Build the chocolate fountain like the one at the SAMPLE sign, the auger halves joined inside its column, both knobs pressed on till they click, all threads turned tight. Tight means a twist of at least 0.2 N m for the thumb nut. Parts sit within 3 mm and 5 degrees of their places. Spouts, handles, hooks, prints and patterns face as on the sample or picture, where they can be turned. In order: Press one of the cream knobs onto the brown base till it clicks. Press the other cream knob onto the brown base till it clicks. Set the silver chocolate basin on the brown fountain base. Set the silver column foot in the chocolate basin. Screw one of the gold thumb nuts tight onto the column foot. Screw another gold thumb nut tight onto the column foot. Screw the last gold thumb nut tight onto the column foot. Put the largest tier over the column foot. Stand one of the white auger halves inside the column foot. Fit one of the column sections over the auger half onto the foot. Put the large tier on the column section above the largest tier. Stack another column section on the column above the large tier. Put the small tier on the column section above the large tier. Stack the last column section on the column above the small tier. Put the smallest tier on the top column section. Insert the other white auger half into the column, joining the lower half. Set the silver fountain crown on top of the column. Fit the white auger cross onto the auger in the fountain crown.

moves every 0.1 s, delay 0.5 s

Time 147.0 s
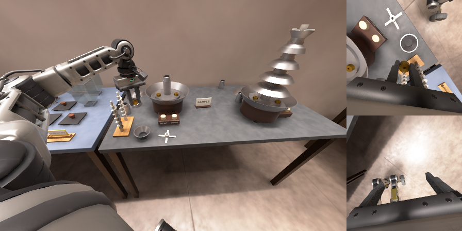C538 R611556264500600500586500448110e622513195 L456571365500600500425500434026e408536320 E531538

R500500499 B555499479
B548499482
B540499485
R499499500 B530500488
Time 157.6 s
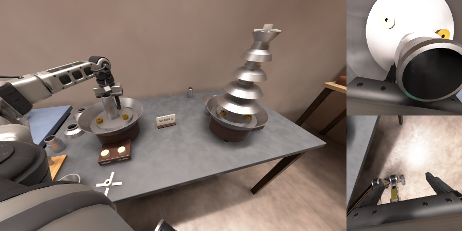C538 R611556264500600500586500448110e620513193 L424586378499600500403499474029e399537311 E531538

L508500495
L507500501
hold
hold
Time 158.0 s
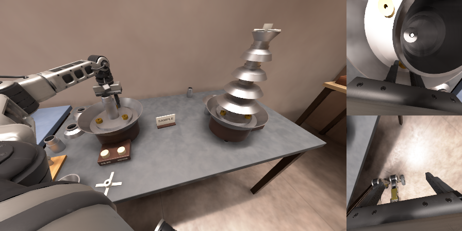C538 R611556264500600500586500449110e620513193 L423586376500600501403500475029e396535308 E531538

L500500513
L496500523
L494500517
L493499503
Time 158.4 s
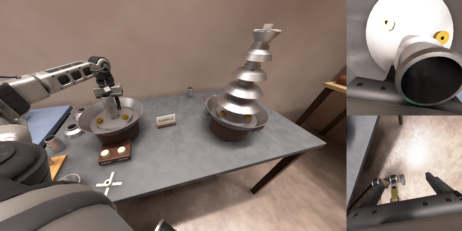C538 R611556264500600500586500448110e620513193 L425586374499600500403499474029e397535308 E531538

L496499487
L503500478
L506500483
L507500496
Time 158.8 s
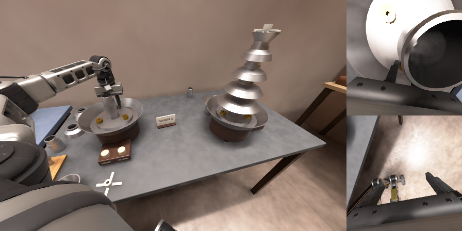C538 R611556264500600500586500449110e620513193 L423586380499600500403499474029e400537311 E531538

L504500513
L497500522
L494500516
L492500503
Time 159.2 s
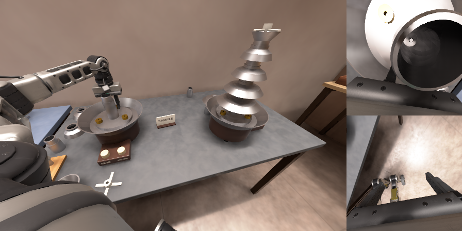C538 R611556264500600500586500448110e620513193 L424586374500600501403500474029e396535307 E531538

L496500487
L502500478
L506500484
L507500496
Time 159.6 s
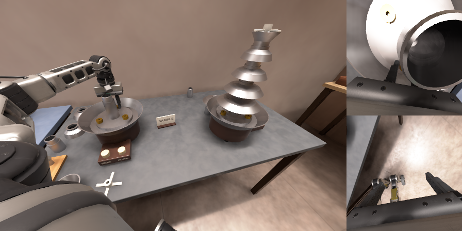C538 R611556264500600500586500448110e620513193 L424586379499600500403499474029e400537312 E531538

L504500513
L497500522
L494500516
L491500502
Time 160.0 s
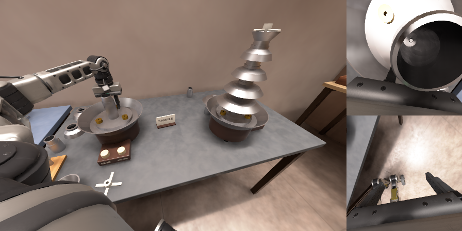C538 R611556264500600500586500448110e620513193 L424586374500600501403500474029e396535307 E531538

L496500487
L502500478
L505500483
L507500496
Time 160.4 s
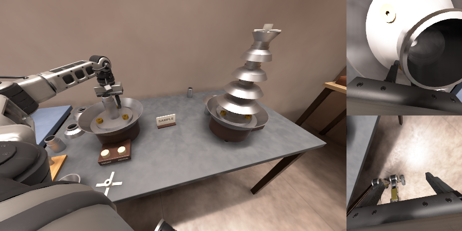C538 R611556264500600500586500448110e620513193 L424586379499600500403499474029e400537312 E531538

L504500513
L497500523
L494500516
L492500502
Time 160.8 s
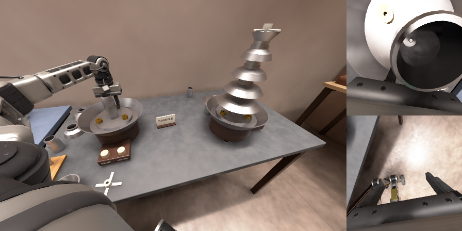C538 R611556264500600500586500449110e620513193 L424586374500600501403500474029e396535307 E531538

L496500487
L503500478
L506500483
L507500495
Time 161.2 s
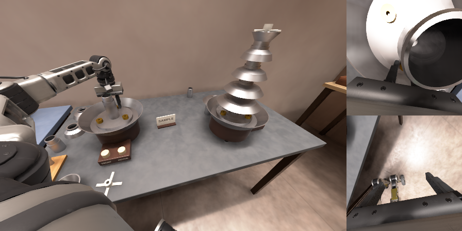C538 R611556264500600500586500448110e620513193 L424586379500600500403499474029e400537312 E531538

L505500506
L500500511
L498500509
L497500504501498499500
